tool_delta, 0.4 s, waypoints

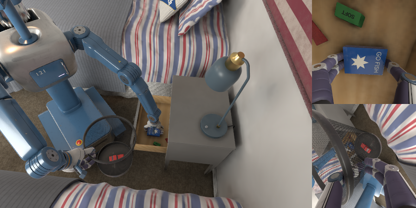R -254 774 253, 30 89 34, -58 46 -67, 0, tips 0 -9 144, 12 8 145, -12 8 145. L 7 1237 607, 0 100 0, -99 0 11, 89, tips 0 55 146, 12 -52 147, -12 -52 147. Camera 1256, 1 83 56, 100 -2 0

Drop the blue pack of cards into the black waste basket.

R500499498502500500499t500521487i500489496m500486494 L499500494500500500484t500494501i500510500m500509500
